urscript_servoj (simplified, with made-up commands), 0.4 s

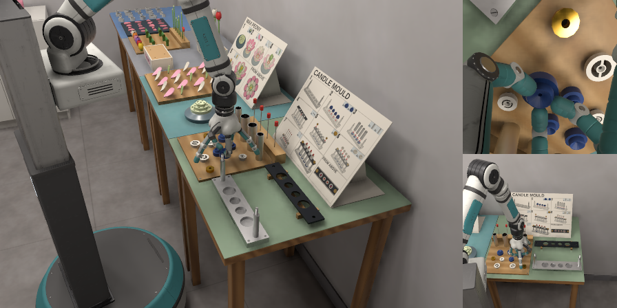R joints 37 44 117 0 19 -107, 412 -267 45, 0 0 -100, 34 94 0, 23, tips 0 -19 132, 101 -33 139, 11 16 132, -12 16 133, -101 -33 139. Torso joints 785. Camera -177 -1219 799, 45 69 -56, 84 -54 0
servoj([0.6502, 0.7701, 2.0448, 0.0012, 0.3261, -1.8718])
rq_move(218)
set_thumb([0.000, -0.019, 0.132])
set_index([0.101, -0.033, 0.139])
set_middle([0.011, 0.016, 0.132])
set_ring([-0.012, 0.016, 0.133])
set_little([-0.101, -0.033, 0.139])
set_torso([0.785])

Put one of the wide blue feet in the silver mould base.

servoj([0.7324, 0.6110, 2.0306, -0.0396, 0.5244, -1.7644])
rq_move(242)
set_thumb([0.000, -0.015, 0.129])
set_index([0.091, -0.030, 0.144])
set_middle([0.009, 0.013, 0.130])
set_ring([-0.009, 0.012, 0.130])
set_little([-0.091, -0.030, 0.144])
